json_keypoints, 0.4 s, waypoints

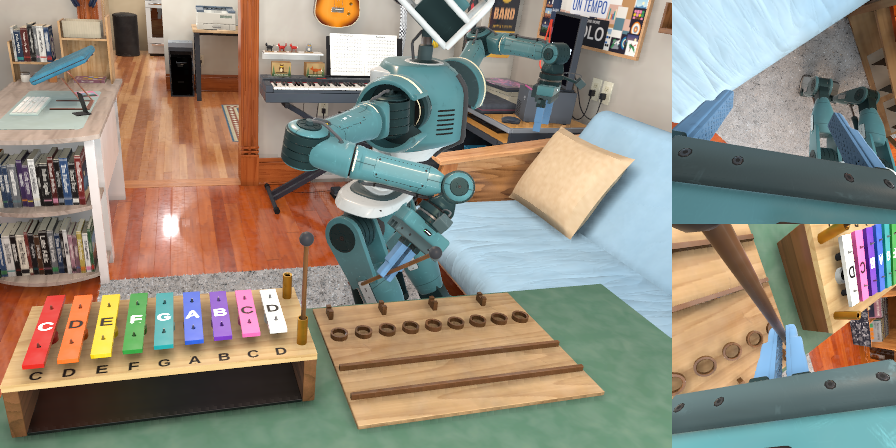R 224 -552 172, -35 -55 -76, -61 -47 63, 7. L 283 387 294, 0 0 -100, 0 -100 0, 110. Base. Camera 605 -1454 704, -44 80 -41, 86 51 6
{"right": {"points": [266.3, -485.5, 263.2, 232.1, -545.4, 164.1, 215.8, -557.9, 180.9]}, "left": {"points": [282.6, 386.8, 413.9, 282.6, 321.7, 293.9, 282.7, 451.7, 293.9]}, "base": [0.0, 0.0, 0.000]}

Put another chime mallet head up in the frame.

{"right": {"points": [216.1, -525.2, 294.1, 182.9, -595.0, 201.8, 165.9, -597.4, 211.9]}, "left": {"points": [282.5, 386.7, 414.0, 282.5, 321.7, 294.0, 282.6, 451.7, 294.0]}}
